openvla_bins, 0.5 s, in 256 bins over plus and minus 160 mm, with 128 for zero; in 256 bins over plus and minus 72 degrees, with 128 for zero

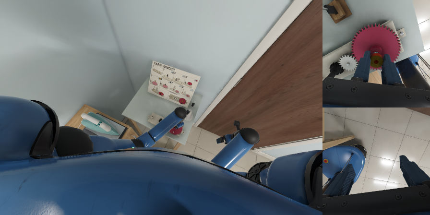R 424 220 714, 8 40 91, 100 -2 -8, 94. L 114 139 853, 0 47 88, 44 79 -42, 27. Base. Head 9 62. Camera 905, 0 -47 -88

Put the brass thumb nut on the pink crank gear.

128 128 128 128 128 128 255 129 130 133 128 129 128 0 128 128 128 128 128
